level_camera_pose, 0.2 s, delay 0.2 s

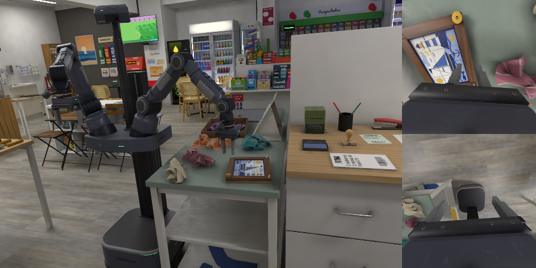R -620 270 1236, 0 100 0, -95 0 32, 110. L 96 471 1256, 0 100 0, -88 0 47, 35. Base. Camera 576, -2 28 96, 100 8 0
R345567559500600500405500532110 L524618564500600500412500547035 B500500500

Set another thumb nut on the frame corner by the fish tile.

L528612589499600500400499500035
